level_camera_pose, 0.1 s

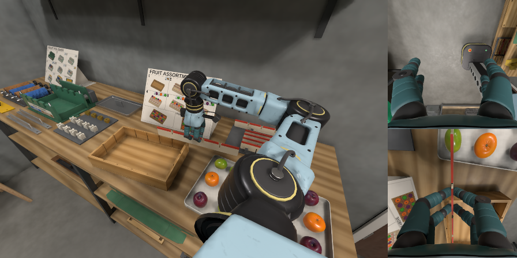R 6 419 487, 2 100 5, -37 6 -93, 0, tips 19 -6 130, 19 6 130, -19 6 130, -19 -6 130. L -417 260 -302, 0 100 0, 46 0 89, 112, tips 19 66 131, 19 -66 131, -19 -66 131, -19 66 131. Base. Head -62 38. Camera 557, 0 61 79, 100 0 0
R501605372502600505463506407000t500500500i500500500m500500500r500500500 L396565174500600500546500589112t500500500i500500500m500500500r500500500 B500500500 E500500

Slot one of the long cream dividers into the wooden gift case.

R482605370501600504464504407000t500520488i500470479m500470479r500530479 E501500
